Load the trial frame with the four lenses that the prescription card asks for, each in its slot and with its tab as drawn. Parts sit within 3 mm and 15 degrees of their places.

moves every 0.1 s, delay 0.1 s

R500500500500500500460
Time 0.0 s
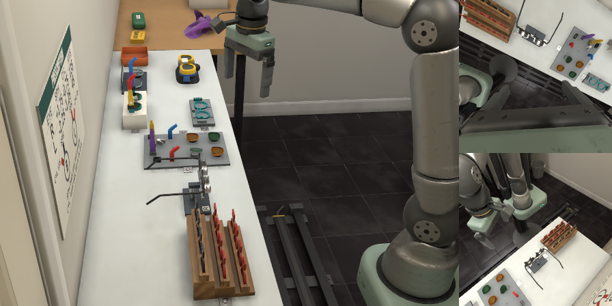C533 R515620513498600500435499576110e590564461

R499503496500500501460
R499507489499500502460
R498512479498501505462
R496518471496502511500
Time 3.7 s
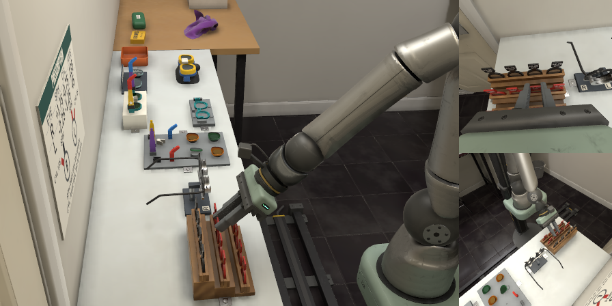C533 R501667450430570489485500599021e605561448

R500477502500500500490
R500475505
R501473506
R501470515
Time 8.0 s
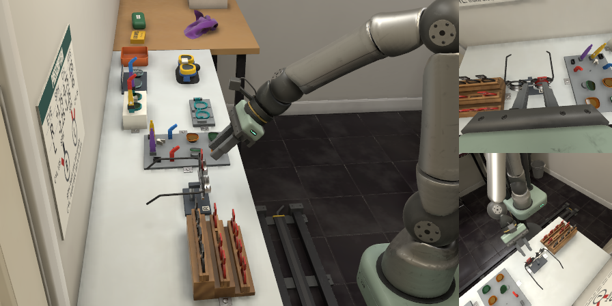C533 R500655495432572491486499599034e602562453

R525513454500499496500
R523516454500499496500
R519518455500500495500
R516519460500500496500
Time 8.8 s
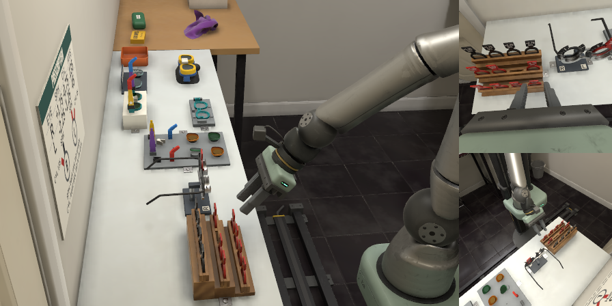C533 R514667464439579491486500599034e613561446

hold
hold
hold
R496505500
R493509500
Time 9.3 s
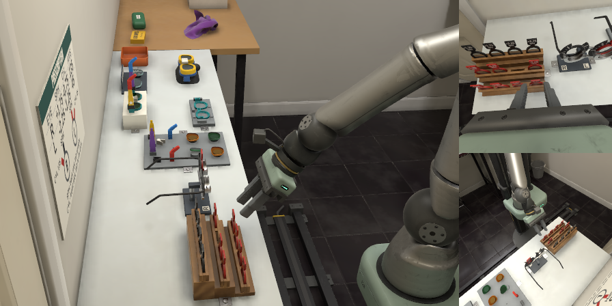C533 R514668464439579491486500599034e613561446

R492510500
R494508499500499500494
R496505499
hold
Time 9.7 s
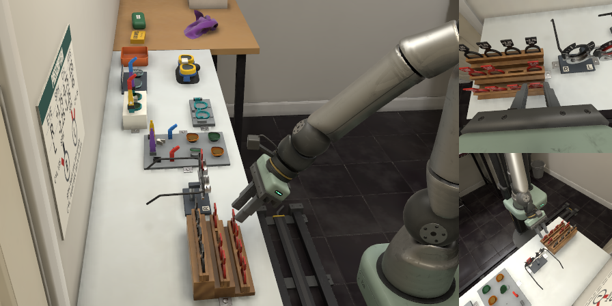C533 R511672463439579491485500599028e607561448

R500500500
R500500500500500500490
hold
hold
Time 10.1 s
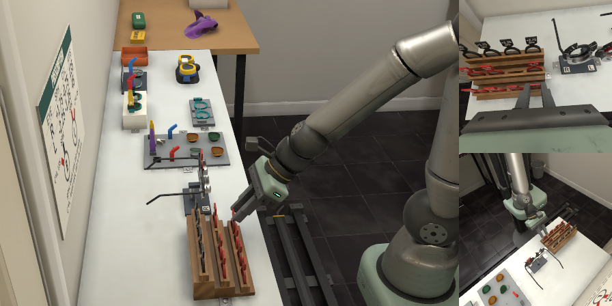C533 R511672463439579491485500599021e606561449

hold
R500492500500500500490
R500482500499500500490
R499470504497500500490
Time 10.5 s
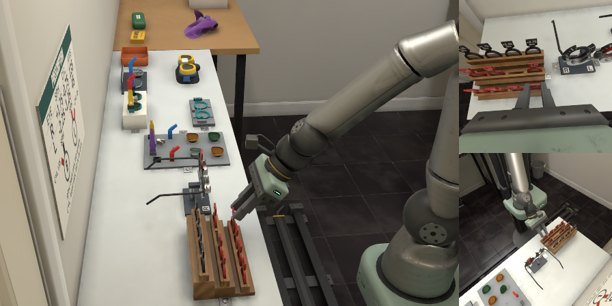C533 R510670463439579490485500599021e607561448

R497463510494500499500
R494466520488500498500
R491474529484500497500
R488482535482500497500
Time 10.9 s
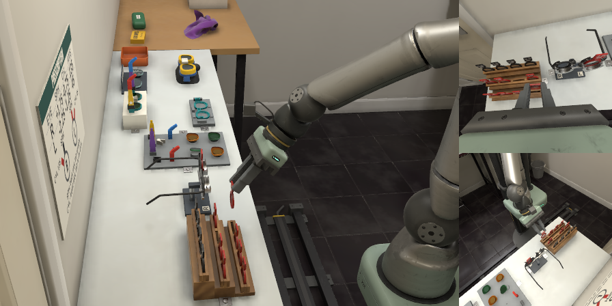C533 R509655469441578480485514598021e613561446

R487486537481500498500
R487490539481500498500
R487493539482500498500
R486496538482500498500
